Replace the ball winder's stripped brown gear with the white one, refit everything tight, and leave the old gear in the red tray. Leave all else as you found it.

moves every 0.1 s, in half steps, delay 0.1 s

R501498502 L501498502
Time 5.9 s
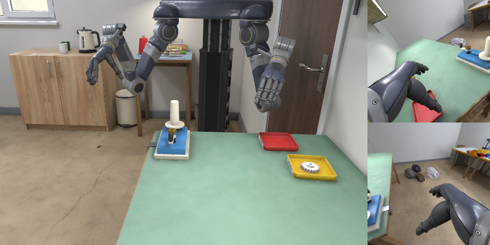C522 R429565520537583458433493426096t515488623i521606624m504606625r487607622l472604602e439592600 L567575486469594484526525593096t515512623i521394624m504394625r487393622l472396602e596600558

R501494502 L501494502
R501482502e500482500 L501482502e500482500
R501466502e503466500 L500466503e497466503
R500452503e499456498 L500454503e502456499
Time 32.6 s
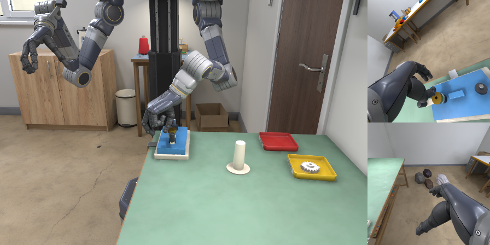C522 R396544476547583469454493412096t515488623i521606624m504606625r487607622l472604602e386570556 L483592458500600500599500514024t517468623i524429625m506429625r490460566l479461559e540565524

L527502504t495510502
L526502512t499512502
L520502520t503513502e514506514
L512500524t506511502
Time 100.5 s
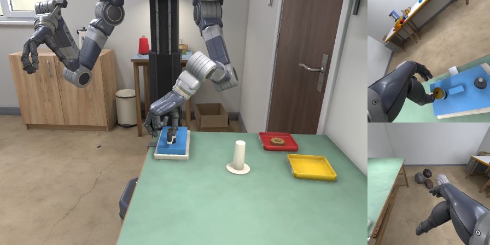C522 R396544476547583469454493412096t515488623i521606624m504606625r487607622l472604602e386570556 L485592457500600500599500514041t507484624i523429626m506429625r490460566l479460559e541565524

L493500529t510494500
L503500531t513497500
L515502527t513504501
L524504519t509508501
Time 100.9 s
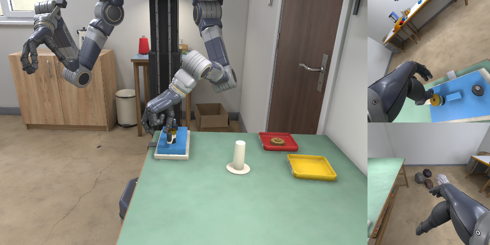C522 R396544476547583469454493412096t515488623i521606624m504606625r487607622l472604602e386570556 L482592461500600499599500513027t512470623i523429626m506429625r490460566l479460559e540567526

L529502507t504509501
L527502495t499509501
L521500487t496507501
L515498484t494506501
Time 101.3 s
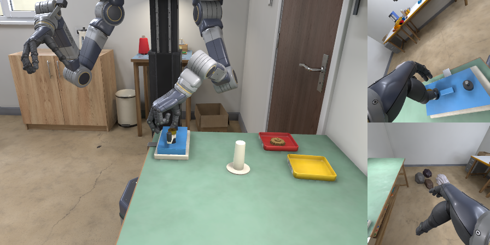C522 R396544477547583469454493412096t515488623i521606624m504606625r487607622l472604602e386570556 L487593463500600500599500514034t523477624i523429626m506429625r490460566l479460559e542568529

L511498488t492503501
Lt491500500
Lt492497500
Lt495495499
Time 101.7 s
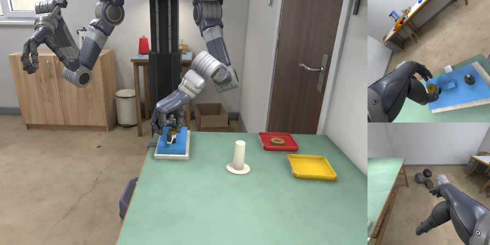C522 R396544476547583469454493412096t515488623i521606624m504606625r487607622l472604602e386570556 L489593461500600500599500514042t517485625i523429626m506429625r490460566l479460559e543567528

Lt497494499
L503500503500490500500
L508500504500480500500t499493499
L511498504500476500500t500493499
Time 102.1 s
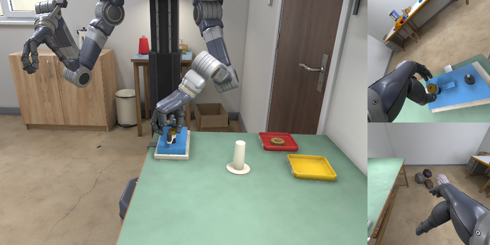C522 R396544476547583469454493412096t515488623i521606624m504606625r487607622l472604602e386570556 L490593461500600500599500517040t513484625i523429626m506429625r490460566l479460559e543568528

L511498504500474500500t502498500i500505500m500504500
L511498504500476500500t503501500
L508500504500480500500i500506500m500505501
L505500503t501502500i500506500m500505500
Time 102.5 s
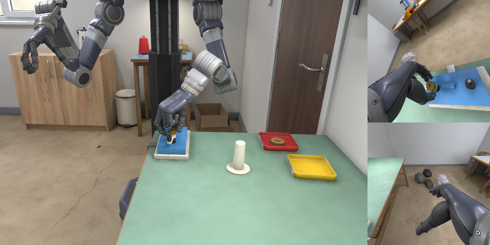C522 R396544476547583469454493412096t515488623i521606624m504606625r487607622l472604602e386570556 L492593461500600500594500535032t514479624i523432626m506431625r490460566l479460559e542571533

Li500506500m500505500
L503498500500502500500i500501500m500506500
L503500500500506500500t500496500i500503499m500502499
L504500502500510500500t501487498i499507497m500505497r500500498l500500499
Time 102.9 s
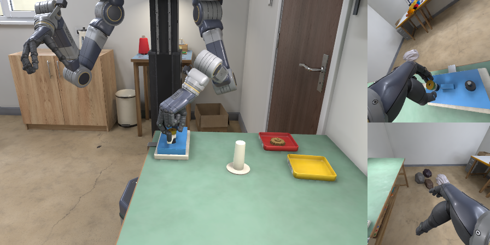C522 R396544476547583469454493412096t515488623i521606624m504606625r487607622l472604602e386570556 L492593461500600500592500539030t515481624i524436626m506436626r490460566l479460559e542572534

L504498502500514500500t502478495i498511496m500509495r500500497l500500497
L504498502500520500500t502476493i498514495m500512495r500500497e511486482
L503498500498528501500r500500497l501500498
L503498500500540500500t502478493i498516495m499513495r500500497l501499498
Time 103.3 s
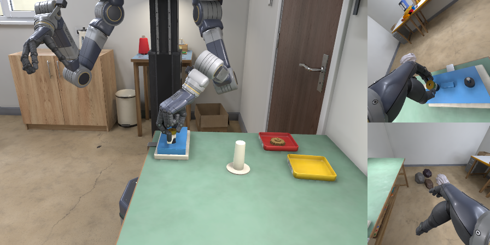C522 R396544476547583469454493412096t515488623i521606624m504606625r487607622l472604602e386570556 L492593461500600500596500529020t515473623i524438625m506438625r490460563l479460557e543570532

L503498503500552500500r500500497l500499498
L503498503500558500500t499479493r500500497l500500498
L503498503500558500500m500511495r500499497l500500498
L503498503500558500500
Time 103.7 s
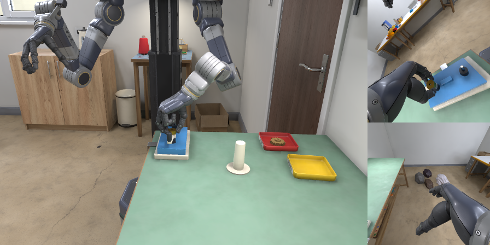C522 R396544476547583469454493412096t515488623i521606624m504606625r487607622l472604602e386570556 L492593461500600500600500494018t518472623i525439625m505440625r490460560l479460554e544564524

L503498503498554501500t497479493r500499498l500499498
L504498502498536501500
hold
Lt495479493i496516494r499499499l500499499
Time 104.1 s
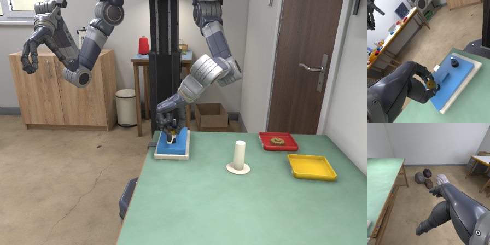C522 R396544476547583469454493412096t515488623i521606624m504606625r487607622l472604602e386570556 L492593461499600500592501460018t520472623i525438626m506440624r490459557l479459552e542557516

hold
Lt495484495i497512496m500507497
L504498505499500498500t498495499i500504499m500503499r501500500l500501500
L504498505499498498500t500501500i501500500m500499500r501501501
L504498505500494500500t500502500i501498500m500498500
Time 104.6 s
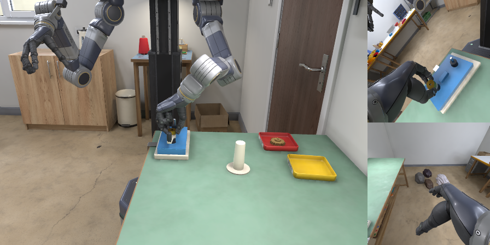C522 R396544476547583469454493412096t515488623i521606624m504606625r487607622l472604602e386570556 L492593461500600499591500459019t519473623i524437626m505440625r490458556l478458551e542557516

L504498505500492500500t500500499i501500500m500500499
L504500505500486500500t500501500i500499500m500500499
L503500503500480500500t499505500i500493499m500493499r500500501l501500501
L503498503500466500500t498506501i499493499m501491500r499500504l501501504
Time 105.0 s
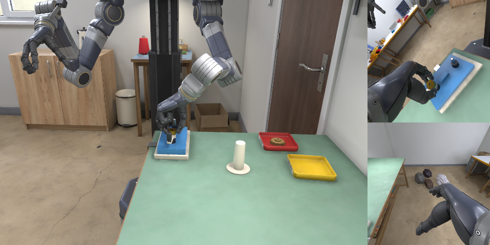C522 R396544476547583469454493412096t515488623i521606624m504606625r487607622l472604602e386570556 L492593461500600499594500466023t519474623i526436626m505437625r491459557l478459551e543559518

L501498502500454500500t497502501m501492501r499501503l500501503
L500500503500442500500t497499501m501497501r499499505l500501505
L500500503500434500500t497496500i499504500m500503500r500500506l500501505
L501498502500438500500t498495500m500505500e502532546
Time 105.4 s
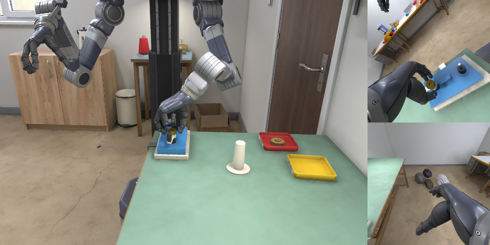C522 R396544476547583469454493412096t515488623i521606624m504606625r487607622l472604602e386570556 L492593461500600500600500499035t517478624i525429625m506428625r490460561l478460555e544565525

L501498502500448500500t499495500i499504500m500505500
L500500503500460500500t500496500i500504500m500505500
L498500501500474500500t500496500i500504500m500505500
Lt500501500i500504500m500505500
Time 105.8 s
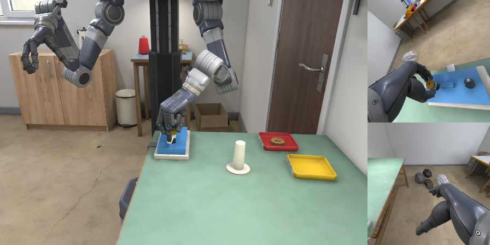C522 R396544476547583469454493412096t515488623i521606624m504606625r487607622l472604602e386570556 L492593461500600500593500538024t515473624i524434625m506434625r490460566l478461559e543571534

L501500502500502500500t501496499i500501500m500502499
L501500502500510500500t502485496i499505498m500505497r500500498l501500498
L503498500500514500500t503475492i498510497m500510496r500500497
L501498502498522501500t503473491i498512496m499512495l501499497
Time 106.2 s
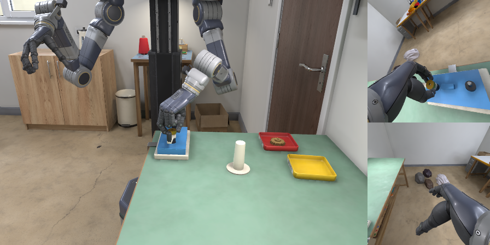C522 R396544476547583469454493412096t515488623i521606624m504606625r487607622l472604602e386570556 L492593461500600500592500539021t515472624i524436625m506436625r490460566l478461559e543571534

L500498500498530501500i498513496m499512495r500500497
L500498500500544500500r500500497l501500498
L498498501500556500500t500475490r500500497l500500498
L500498503500562500500r500500497l500500498
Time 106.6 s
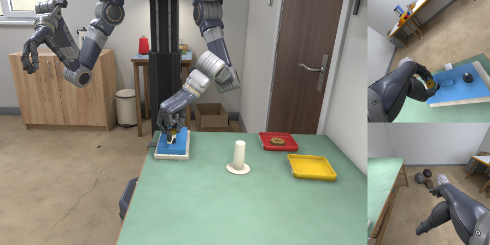C522 R396544476547583469454493412096t515488623i521606624m504606625r487607622l472604602e386570556 L493593461500600500599500517019t518470624i524436625m505438625r490460562l479460556e544568529

L500498503500562500500t495475490i498514495l500500498
L498498504500564500500i498515495m501509496r500499497l500499498
L500498506500560500500t490476491l500499498
L501498504500538500500
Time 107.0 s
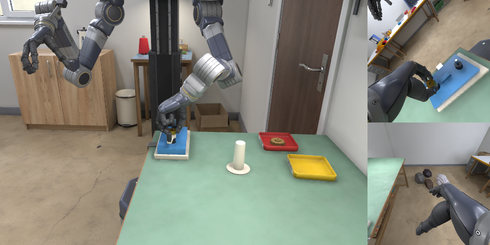C522 R396544476547583469454493412096t515488623i521606624m504606625r487607622l472604602e386570556 L492593461500600500596500471017t524469624i523435625m505439624r490459559l479460553e543559518

Lt487476491i499512496r500499498l500499499
hold
Lt485476491m500510496l500499499
L500498500498498501500t493483494i498509497m500508497r500499500
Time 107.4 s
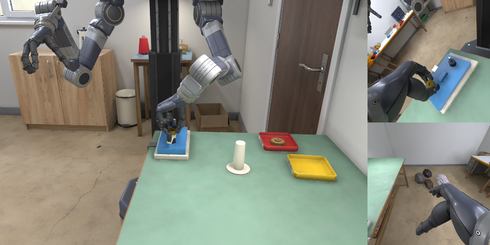C522 R396544477547583469454493412096t515488623i521606624m504606625r487607622l472604602e386570556 L492593461500600500590500456016t524469624i524437625m506438624r490458556l478458551e542556515

L500496500498486501500t495494498i499503499m500503499r499500500
L502494499500474500500t500501500i500499500m500499500r500500501l500501501
L506480498502476499500t500502500i500498500m500498500
L512464495503482497500t500503500i500497500m500497500
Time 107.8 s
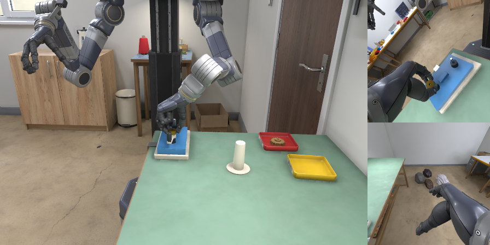C522 R396544476547583469454493412096t515488623i521606624m504606625r487607622l472604602e386570556 L492593461499600500594501465019t524470624i524436625m505436625r490458556l478458551e542558517

L531462487510472497500t500504500i500497500m500497500e518482490
L551472477520458496500t496511500i500489500m500489500r500501502l500500502
L565480471526450499500t494515500i500486500m501486500r500500504l501502503
L568484471527446501500t493512500m501488500r500501504l501502505
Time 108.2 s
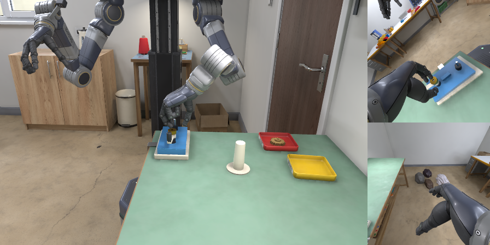C522 R396544476547583469454493412096t515488623i521606624m504606625r487607622l472604602e386570556 L499586458501600509599500486030t523475624i524430625m505431625r490458558l478459552e546555516

L569488470527444501500l500500503
L569490470527444504500t497502500r500502504l500500503
L570492472525444508500
L570492472525444511500r500500502l501501503
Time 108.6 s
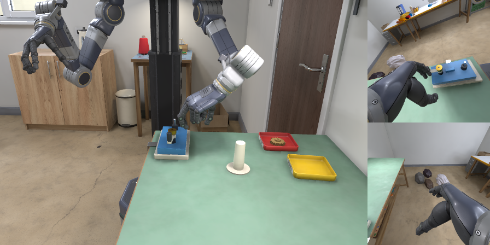C522 R396544476547583469454493412096t515488623i521606624m504606625r487607622l472604602e386570556 L513583452491596528596501528053t517487624i524420625m506419625r491460562l478460557e551553516

L570494474524446513500r500500502
L570496474521446516500t499500500
L570498474520444517500
L569500476518444519500r499499501
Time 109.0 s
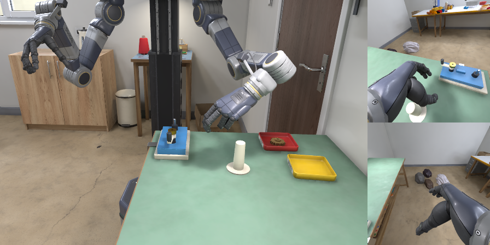C522 R396544476547583469454493412096t515488623i521606624m504606625r487607622l472604602e386570556 L528581446467587537576501565053t516487624i524419625m506419625r491460565l479461560e556551517

L567502477515444521500
L566504478512446524500
L563506481509448523500e521516527
L557510483508450522500
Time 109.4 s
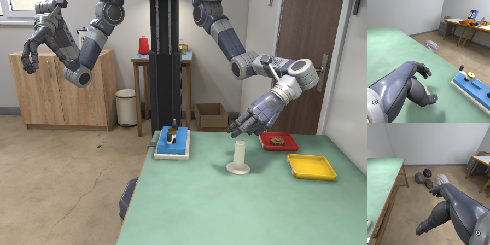C522 R396544476547583469454493412096t515488623i521606624m504606625r487607622l472604602e386570556 L542581440440575527542501591053t515487624i524419625m506419625r490460566l479461560e560552521

L541514489504460517500
L522514495502474512500
L509508498500486506500
hold
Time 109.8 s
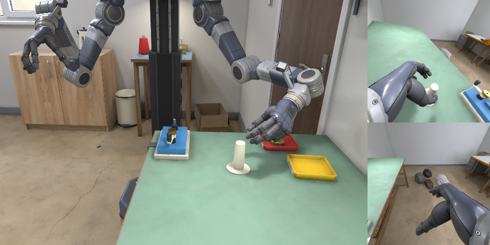C522 R396544476547583469454493412096t515488623i521606624m504606625r487607622l472604602e386570556 L550584436425565511515500599053t515487624i524419625m506419625r490460566l479461560e561557526

L498500501500500500500
hold
hold
hold
